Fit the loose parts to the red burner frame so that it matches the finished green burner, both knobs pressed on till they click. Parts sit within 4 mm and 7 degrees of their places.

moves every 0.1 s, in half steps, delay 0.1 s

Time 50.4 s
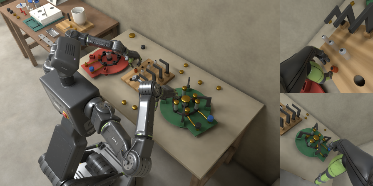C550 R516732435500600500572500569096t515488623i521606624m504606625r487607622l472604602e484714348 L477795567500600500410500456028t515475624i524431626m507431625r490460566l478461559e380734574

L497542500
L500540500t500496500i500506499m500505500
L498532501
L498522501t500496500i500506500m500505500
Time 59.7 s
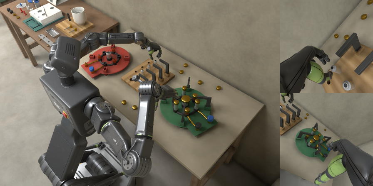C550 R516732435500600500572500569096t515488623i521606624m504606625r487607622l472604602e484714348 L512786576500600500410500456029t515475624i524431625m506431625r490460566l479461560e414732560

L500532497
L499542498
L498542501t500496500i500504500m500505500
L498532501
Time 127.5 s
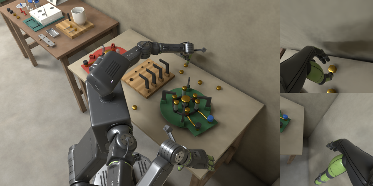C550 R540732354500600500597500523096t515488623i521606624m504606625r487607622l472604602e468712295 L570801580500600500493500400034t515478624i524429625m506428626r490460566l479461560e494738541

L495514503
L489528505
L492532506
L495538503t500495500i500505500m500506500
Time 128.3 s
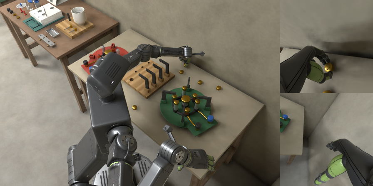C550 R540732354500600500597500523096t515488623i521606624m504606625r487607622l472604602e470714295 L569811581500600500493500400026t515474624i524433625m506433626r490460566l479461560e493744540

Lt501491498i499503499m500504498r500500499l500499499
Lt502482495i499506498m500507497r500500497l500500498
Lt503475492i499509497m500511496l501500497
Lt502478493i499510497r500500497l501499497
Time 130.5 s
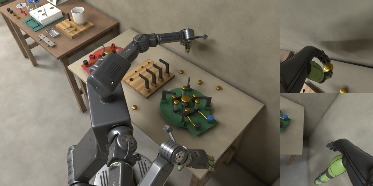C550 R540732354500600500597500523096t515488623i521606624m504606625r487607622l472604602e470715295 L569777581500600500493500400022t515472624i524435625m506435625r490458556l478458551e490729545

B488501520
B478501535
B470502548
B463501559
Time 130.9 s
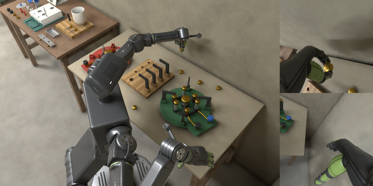C550 R540733358500600500596500528096t515488623i521606624m504606625r487607622l472604602e472715296 L556777587500600500498500400022t515472624i524435625m506435625r490458556l478458551e478729546

B458501567
B455501572
B455501573
Lt501478493r500499499 B456501572
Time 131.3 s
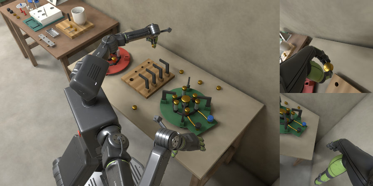C550 R533732373500600500589500546096t515488623i521606624m504606625r487607622l472604602e480715299 L505777601500600500518500402022t515472624i524435625m506435625r490458556l478458551e437729546

B458501567
B463501559
B470501549
B478501536
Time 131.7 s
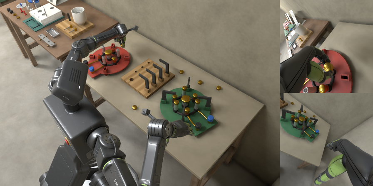C550 R524732387500600500578500563096t515488623i521606624m504606625r487607622l472604602e487715304 L450777604500600500537500407022t515472624i524435625m506435625r490457556l478458551e396729537

B487501522
hold
hold
hold
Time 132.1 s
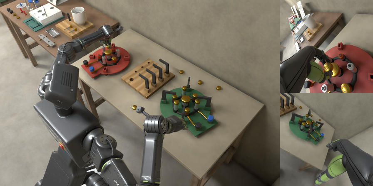C550 R520732392500600500573500569096t515488623i521606624m504606625r487607622l472604602e489715306 L430776603501600500544500410022t515472624i524435625m506435625r490457556l478458551e381729532

hold
hold
L479484495500508500500
L459472494500518500500
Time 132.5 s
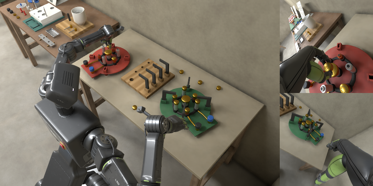C550 R521732392500600500573500569096t515488623i521606624m504606625r487607622l472604602e489715306 L431777603500600500544500410022t515472624i524435625m506435625r490457556l478458551e381729532

L429484494500530500500
L414510490500540500500
L420540491500536500500
L441560493500526500500
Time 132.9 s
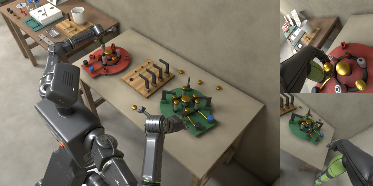C550 R521732392500600500573500569096t515488623i521606624m504606625r487607622l472604602e489715306 L418774602500600500524500403022t515472624i524435625m506435625r490457556l478458551e362729531

L467562494500516500500
L483548497500508500500
L494526499
L497510500
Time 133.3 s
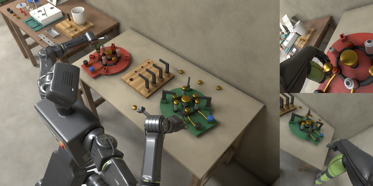C550 R521732392500600500573500569096t515488623i521606624m504606625r487607622l472604602e489715306 L410786601500600500510500401022t515472624i524435625m506435625r490457556l478458551e351732529

hold
hold
hold
L500506500
L502510499
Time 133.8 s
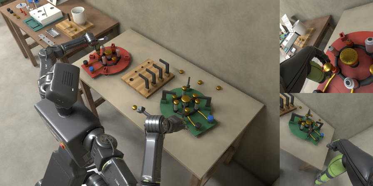C550 R521732392500600500573500569096t515488623i521606624m504606625r487607622l472604602e489715306 L409787601500600500510500401022t515472624i524435625m506435625r490457556l478458551e351733529

L502512499
L502512499
L500512500
L500512500t500478493m500511496
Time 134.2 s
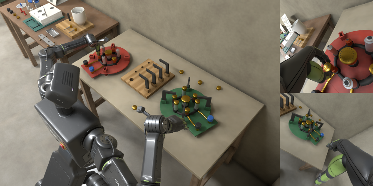C550 R521732392500600500573500569096t515488623i521606624m504606625r487607622l472604602e489715306 L410789601500600500511500401022t515472624i524435625m506435625r490457556l478458551e351733529

L500514500
L500514500
L499512498
L500512497
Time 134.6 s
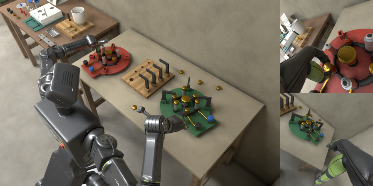C550 R521732392500600500573500569096t515488623i521606624m504606625r487607622l472604602e489715306 L410792601500600500511500401022t514472624i524435625m507435626r490457556l478458551e351734529

L502512499
L500512500
hold
hold
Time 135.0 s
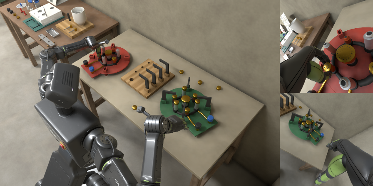C550 R521732392500600500573500569096t515488623i521606624m504606625r487607622l472604602e489715306 L410793601500600500510500401022t514472624i524436625m507435626r490457556l478458551e352735529

hold
L499504498t501489497i499505499m499506498
L499500498t500499500i500500501m500501500
Lt500502500i500498500m500498500
Lt500504500i500496500m501496500
Lt500506499i500493499m500493499r500501502l500501501
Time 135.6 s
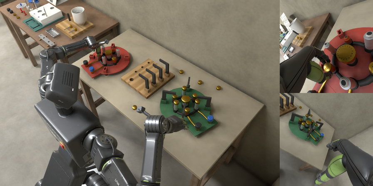C550 R521732392500600500573500569096t515488623i521606624m504606625r487607622l472604602e489715306 L410793601500600500511500401025t514474624i524434626m506434626r490457556l478458551e352735529

L500500500t501505500r500502506l501503503
Lt501502501i500497500m500497500r500501504l500501504e500494500
Lt501500500r500503504l500501503
Lr500501505l500499504
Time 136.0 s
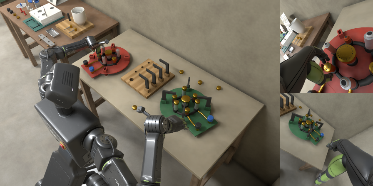C550 R521732392500600500573500569096t515488623i521606624m504606625r487607622l472604602e489715306 L410793601500600500511500401037t514480624i524427625m507427625r490459560l478461554e352734529

L500498500
L500474500r500499503
L502448496500502500500i500501500m499501500r500500502l501501502
L507432483500508500500t500499501r500500501l500500501
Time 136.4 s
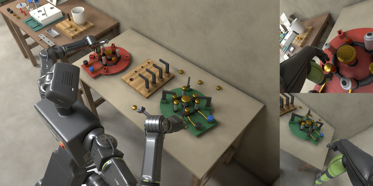C550 R521732392500600500573500569096t515488623i521606624m504606625r487607622l472604602e489714306 L410791601500600500511500401036t515479624i524427626m507427626r490460565l478460558e351734529

L519428467500518500500m500501500l500501501
L535432439500534500500
L552442411500548500500
Re501500502 L563466394500556500500l501500501e469486488
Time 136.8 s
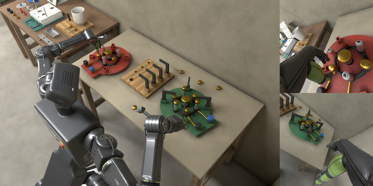C550 R521732392500600500573500569096t515488623i521606624m504606625r487607622l472604602e489714306 L414776594500600500496500400034t515478625i524428626m506428626r490460566l478461559e347730528

L568492388500560500500e475492488
L570514384498562501500e485500493
L568526385497564500500e496504498
L568532385497564500500
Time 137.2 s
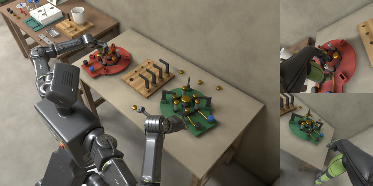C550 R521732392500600500573500569096t515488623i521606624m504606625r487607622l472604602e489715306 L427772570500600501455501411034t515478625i524428626m507428626r490460566l479461560e342728526

L568532385498562501500
L570534384500562500500
L570534384499562498500
L568534385497562500500e542504517
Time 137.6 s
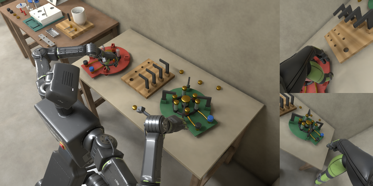C550 R521732392500600500573500569096t515488623i521606624m504606625r487607622l472604602e489715306 L442778545500600501419500441034t515478625i524428626m507428626r490460566l479461560e345730527

L568532388498562501500
L568530388500562500500
L568534385499562498500
L568536388499562498500
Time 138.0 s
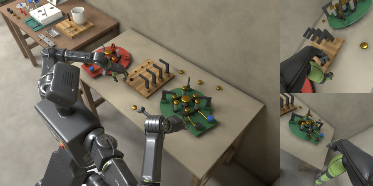C550 R521732392500600500573500569096t515488623i521606624m504606625r487607622l472604602e489715306 L456784521499600501401500483034t515478625i524428626m507428626r490460566l479461560e357732530

L564542393500560500500
L557548404500552500500e590520502
L547552420499542498500
L531550446499530498500
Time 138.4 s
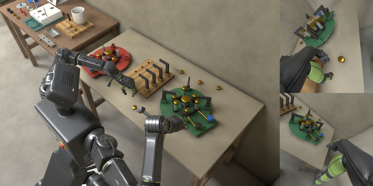C550 R521732392500600500573500569096t515488623i521606624m504606625r487607622l472604602e489715306 L469793497500600501404499527034t515478625i524428626m507428626r490460566l479461560e376737532

L515544470500516500500
L506526488500506500500
hold
hold
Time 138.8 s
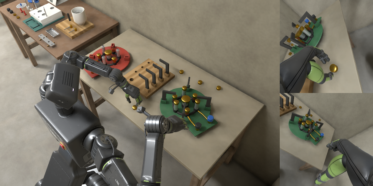C550 R521732392500600500573500569096t515488623i521606624m504606625r487607622l472604602e489715306 L474801489500600501409499541034t515478625i524428626m507428626r490460566l479461560e384741531

hold
L501514502
L504528502
L503536500
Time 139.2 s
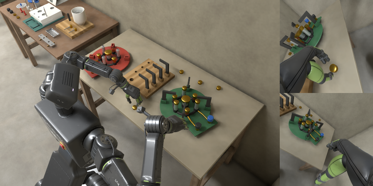C550 R521732392500600500573500569096t515488623i521606624m504606625r487607622l472604602e489715306 L474803489500600500409500541034t515478625i524428626m507428626r490460566l479461560e384742531

L500536500t500493500i500506500m500506500
L500534500
L498530501t500494500i500506500m500506500
L498518501i500501500m500506500
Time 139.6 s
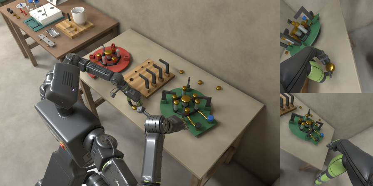C550 R521732392500600500573500569096t515488623i521606624m504606625r487607622l472604602e489715306 L475810489500600500409500541025t515473625i524433626m507433626r490460566l479461560e385746530

L498510501t501495499i499504499m500502499
Lt501486496i499508498m499505498r500500498l500500498
Lt502477493i498511497m499508496r500500497
Lt503475491i498513496m499510495r500500497l501500497
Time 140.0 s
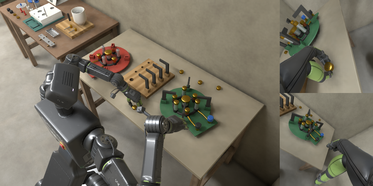C550 R521732392500600500573500569096t515488623i521606624m504606625r487607622l472604602e489715306 L474811489500600500409500541022t515472625i524433626m506435625r490460565l479461559e385747530

Lt502480494i498511497m500509497r500500497
Lt502484495i499510497m500507497r500500497l501499498
Lr500500497l500500498
L500490500r500500497l500500498
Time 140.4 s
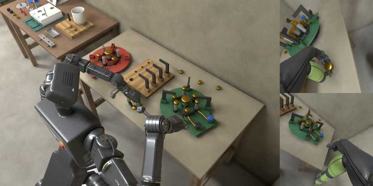C550 R521732392500600500573500569096t515488623i521606624m504606625r487607622l472604602e489715306 L474812489500600500409500541022t515471624i524434626m506435625r490460561l479460556e385747530

L498468501m500506498l500500498
L489446515500494500500r500499497l500499498
L474434540500482500500e456458511
L460434568499472498500l500499498e435458509
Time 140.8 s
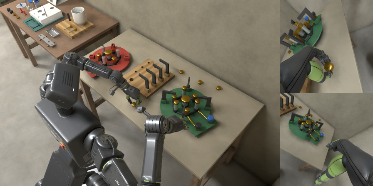C550 R521732392500600500573500569096t515488623i521606624m504606625r487607622l472604602e489715306 L473803492500600501407500538022t514472624i524434625m506435625r490460558l479460553e383744530

L448442586499464498500e417462505
L440452599498458501500r500499499
L439460604500456500500
L437466606500456500500
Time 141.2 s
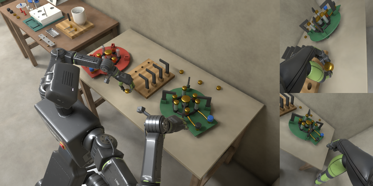C550 R521732392500600500573500569096t515488623i521606624m504606625r487607622l472604602e489714306 L462791511500600500401500510022t514472624i524434625m506435625r490459557l478459552e367736532

L437466606500456500500r499498499l500499499
L437466606500456500500
L437468606500456500500t502482495m500507498
L437468606500456500500t502483495m500506498
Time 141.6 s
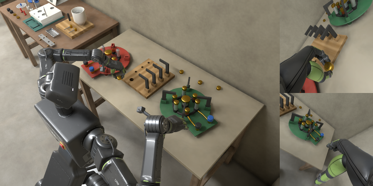C550 R521732392500600500573500569096t515488623i521606624m504606625r487607622l472604602e489714306 L449784534501600500403501477022t514472624i524434625m506435625r490457556l478458551e350732529

L437468606501456502500e465482488
L437468606501456502500m500507497
L437466606500456500500
L437472606500456500500m500506498
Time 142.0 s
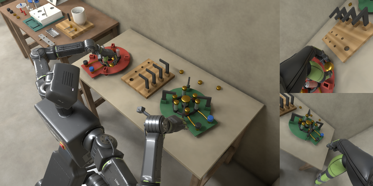C550 R521732392500600500573500569096t515488623i521606624m504606625r487607622l472604602e489715306 L436776557500600500415500447022t514472624i524434625m506436625r490457556l478458551e342729526

L437480608500454500500t502481494i498510497m500507497
L443496599500458500500t502482495m500506498
L449518587501464502500t502480494i498511497m500508497
L463536563501474502500t503478493i498512497m500509497
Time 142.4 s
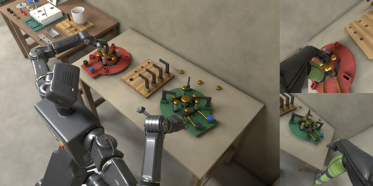C550 R521732392500600500573500569096t515488623i521606624m504606625r487607622l472604602e489715306 L424773580501600499436500423021t514472624i524434625m506436625r490457556l478458551e340729525

L481542533501486502500t503477492i498513496
L494536509501494502500
Lt502484495i498510497m500506498
hold
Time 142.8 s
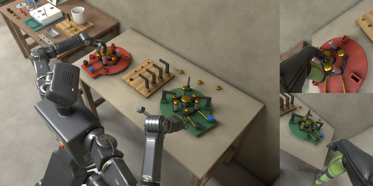C550 R521732392500600500573500569096t515488623i521606624m504606625r487607622l472604602e489715306 L420780586500600500445500417021t515471624i524434625m506435625r490457556l478458551e342731525

hold
hold
L498504501
L497506502
L496510501
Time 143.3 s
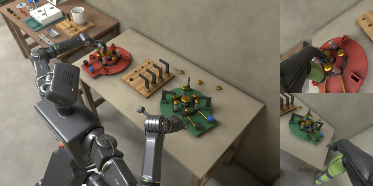C550 R521732392500600500573500569096t515488623i521606624m504606625r487607622l472604602e489715306 L420781586500600500444500417022t514472624i524434625m506435625r490457556l478458551e341731525

L497510500
L500510500
L500512500
L502514499e497494500
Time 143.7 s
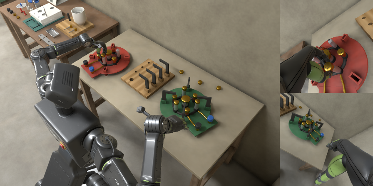C550 R521732392500600500573500569096t515488623i521606624m504606625r487607622l472604602e489715306 L420783587500600500444500417022t514472624i524434625m506435625r490457556l478458551e341731525

L500514500
L500512500
L499514498
hold
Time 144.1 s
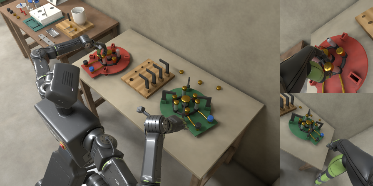C550 R521732392500600500573500569096t515488623i521606624m504606625r487607622l472604602e489715306 L420785587500600500444500417022t514472624i524434625m506435625r490457556l478458551e341731525

L499508498
Lt502482495i499511497m500507497
L500506500t503480494i499512497m500508497
Lt503478492i498513496m499509496
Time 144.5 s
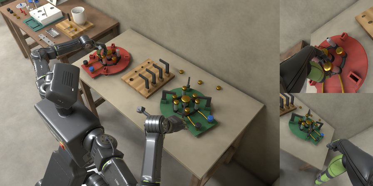C550 R521732392500600500573500569096t515488623i521606624m504606625r487607622l472604602e489715306 L420786587500600500444500417021t514471624i524434625m507436625r490457556l478458551e341731525

Lt501489497i499506498m500504498
L499502498t500501500i499500500m500499500
L500500500t500502500i500497500m500497500
L500498500t500504500i500496500m500496500
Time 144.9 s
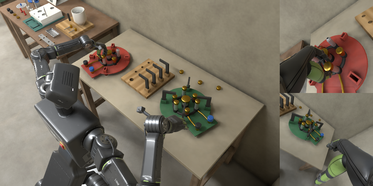C550 R521732392500600500573500569096t515488623i521606624m504606625r487607622l472604602e489715306 L420786587500600500444500417023t514472624i524433625m507435625r490457556l478458551e341731525

Lt500506500i500494500m500493500r500501502l500501501
Lr501503503l501503503
Lt501503500i500498500r500501505l500501504
Lr500501504l501501503
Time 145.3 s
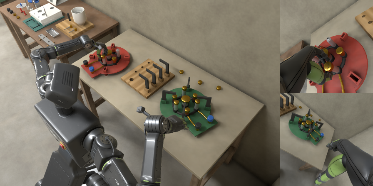C550 R521732392500600500573500569096t515488623i521606624m504606625r487607622l472604602e489715306 L420785587500600500444500417035t514478624i524427625m506428625r490459558l478460553e341731525

Ll501501505
L500486500r500500502
L500456500r500500502l500500504
L499436498r500500502l500500502
